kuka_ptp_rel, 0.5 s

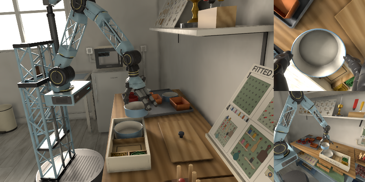R joints 5 23 -18 116 11 40 4, 603 -194 159, 3 -1 -100, 83 -56 3, 137, tips 0 -83 175, 30 123 159, 0 77 178, -30 123 158. Torso joints 429. Camera 789 -1322 604, -15 94 -30, 99 14 -6

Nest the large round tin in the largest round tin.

PTP_REL {A1 8.82, A2 1.71, A3 -0.13, A4 0.33, A5 1.65, A6 -1.81, A7 -10.24}
GRIP(122.6)
